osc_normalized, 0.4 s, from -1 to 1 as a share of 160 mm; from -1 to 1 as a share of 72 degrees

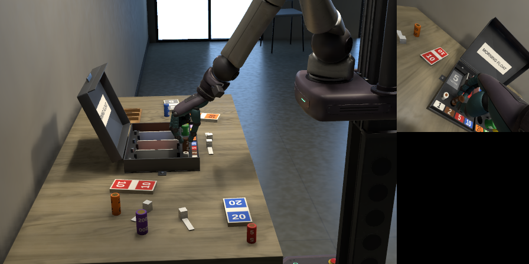R 499 92 82, 2 0 -100, 100 -2 2, 11, tips 14 35 125, 23 61 125, 6 60 125, -11 43 56, -22 41 51. Base. Camera 529 1523 671, -4 -93 -37, -100 5 -1

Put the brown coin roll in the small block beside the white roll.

[-0.003, 0.000, -0.039, -0.007, 0.009, -0.007, 1.00, -0.009, -0.001, -0.004, 0.000, 0.000, 0.000, 0.000, 0.000, 0.000, 0.000, 0.000, 0.000, 0.000, 0.000, 0.000, 0.000, 0.000, 0.000]
